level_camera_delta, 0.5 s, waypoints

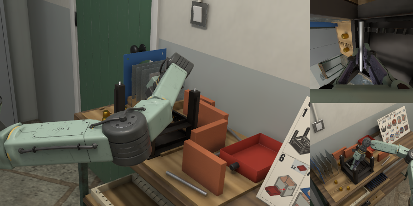R -10 502 1129, -37 78 50, 47 62 -63, 11. Base. Camera 600, 1 39 92, 100 -4 0

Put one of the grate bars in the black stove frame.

R500499500499500499515
